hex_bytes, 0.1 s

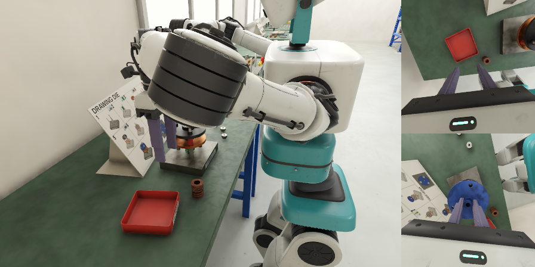R -65 327 834, 0 100 0, 64 0 -77, 28. L -103 329 537, 0 100 0, 35 0 94, 54. Base. Camera 1394, -2 47 88, 100 5 0

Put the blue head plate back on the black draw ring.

7FD7FF818800800800FEF800800800800800800938800800800
